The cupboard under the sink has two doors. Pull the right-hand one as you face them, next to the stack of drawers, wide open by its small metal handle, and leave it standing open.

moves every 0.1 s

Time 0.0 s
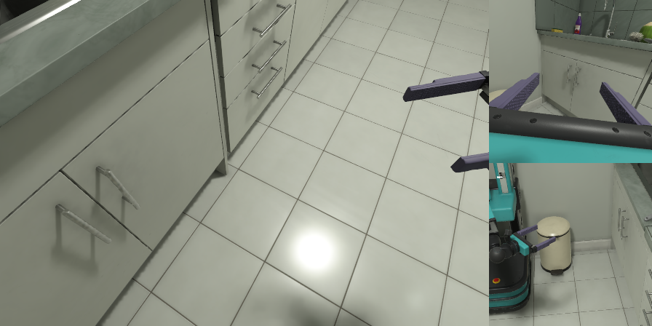C558 R567576315401508486486503599128e631566301

hold
R491501505500501499500
R478504512500502496500
R464507518500503493500
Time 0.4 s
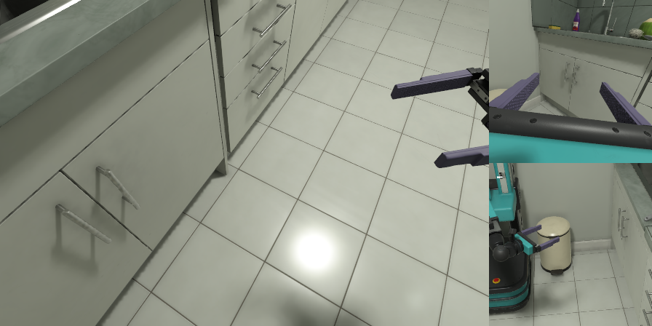C558 R560577318401512488488504599128e627565302

R455508521500505492500
R450509520500506492500
R448510518500506491500
R447511514500506490500
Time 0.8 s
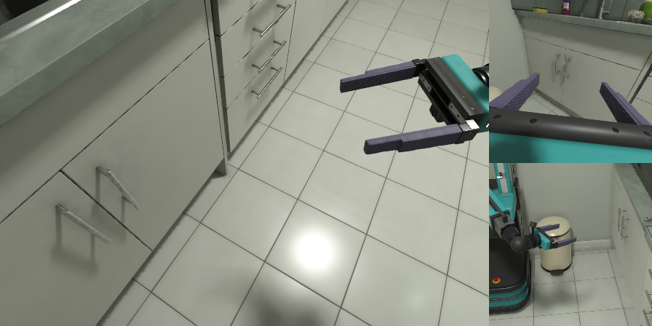C558 R539581326403524495496505600128e610561305

R447511509500507490460
R447512503500507491460
R447513498500507491460
R448514494500507491500
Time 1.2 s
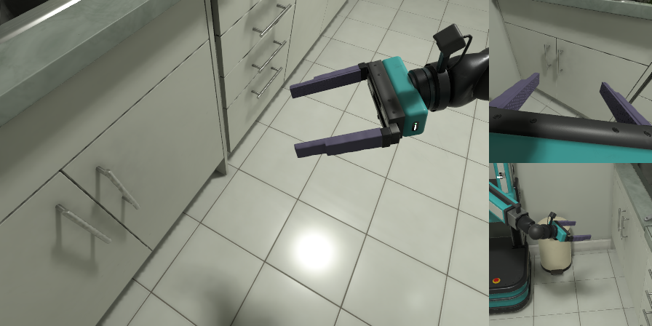C558 R517586327407537504506505600128e589558301

R449515489500508492500
R450516485499508492460
R452516481499507492463
R453517479500507493500
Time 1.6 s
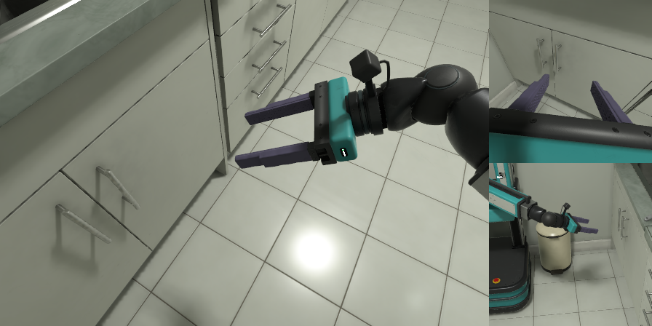C558 R496593321413548513517505598078e568557291

R454518478500507494500
R455519477500507494500
R456520478500507495500
R456521479500507496500
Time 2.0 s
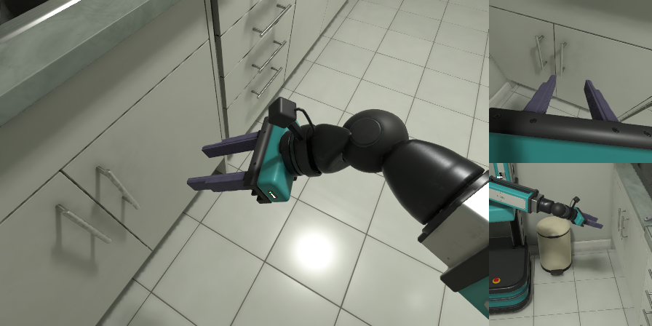C558 R476601311419554522527503596060e549559277

R455522481500507496500
R454524485500507496500
R454526491501507497500
R459524497501507498500
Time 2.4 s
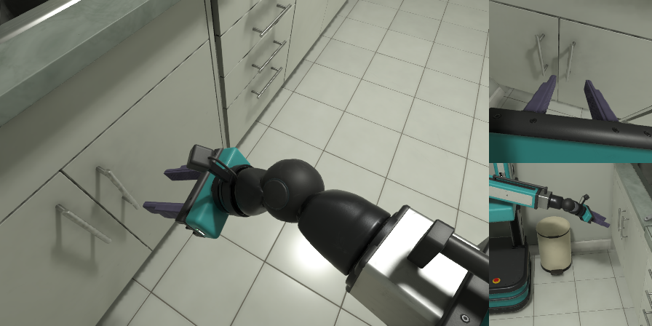C558 R457612306425558530537500593060e530565268

R466520501500505499500
R478512503500503500500
R491506502
hold
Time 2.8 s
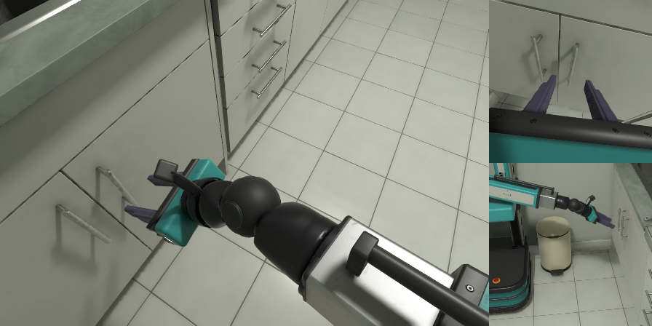C558 R449617307426558534541500591060e519570267

hold
hold
R487509507
R473520514
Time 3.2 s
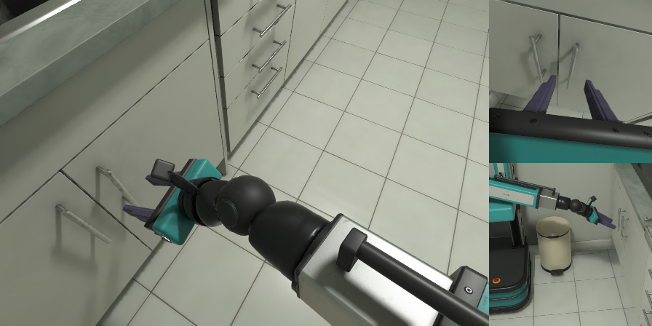C558 R446619309426558533541500591060e518571268

R464527517
R464526517
R472521513
R482514509
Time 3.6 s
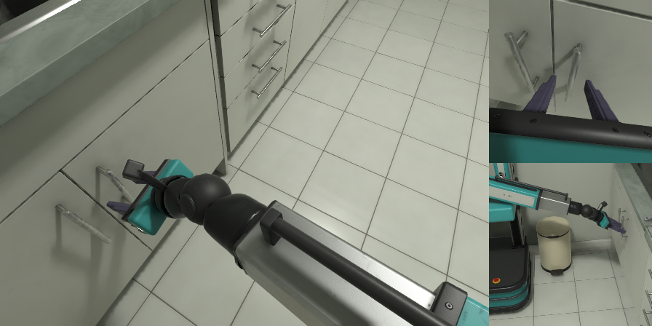C558 R433629315426559533541500591060e504581276

R491506504
hold
hold
R501500500500500500460
R501500500500500500460
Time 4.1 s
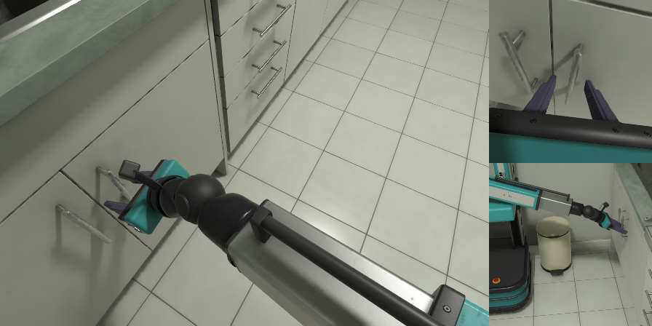C558 R431630316426558533541500591060e501582277

R500500500500500500460
R500500500500500500460
R500500500500500500470
hold
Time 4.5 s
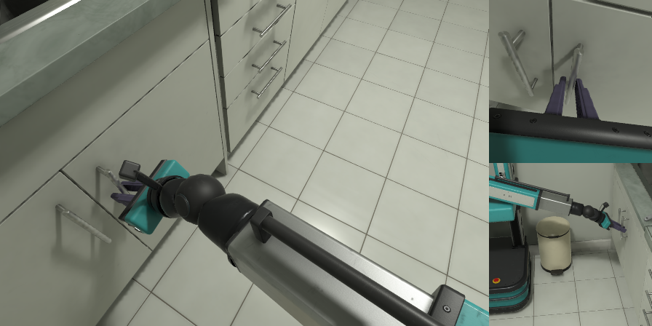C558 R431630316426558533541500591017e501582277

hold
hold
hold
hold
R506500497500499500500
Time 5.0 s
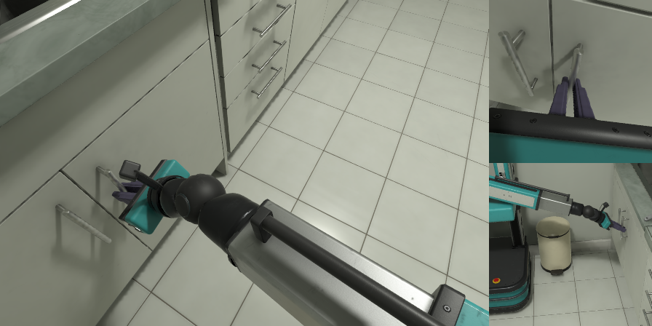C558 R431630316426558533541500591012e502582277

R514500494500498500500
R525500489500497499500
R535500486499496499500
R545500485499494498500
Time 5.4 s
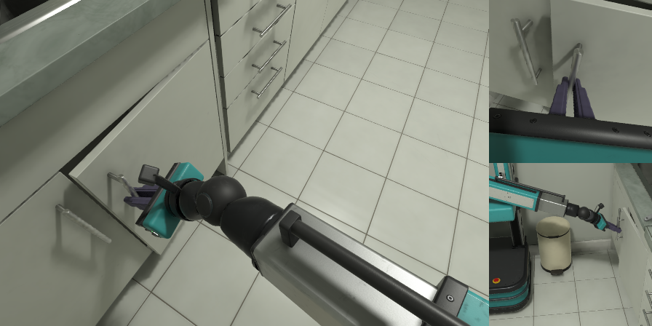C558 R440630312425559529536500593012e511582275

R552500485499493498500
R555500488499493498500
R556500491499494498500
R556500495499494498500
